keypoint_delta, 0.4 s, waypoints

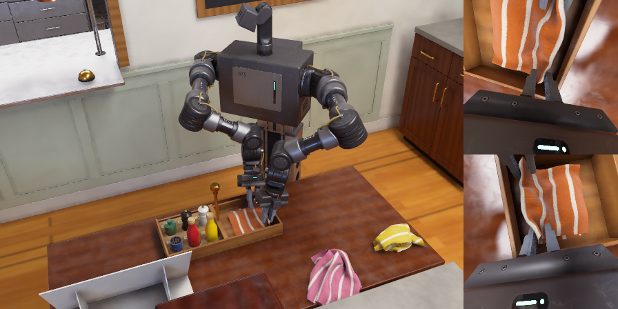R 31 1238 1422, 1 82 -57, -92 -21 -32, 18. L 78 1219 1319, -19 98 -7, 92 20 32, 18. Base. Camera 1272, -3 57 82, 100 4 0

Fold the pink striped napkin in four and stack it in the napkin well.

R490456497516500508515507508 L487460497519501503518507503 B500500500
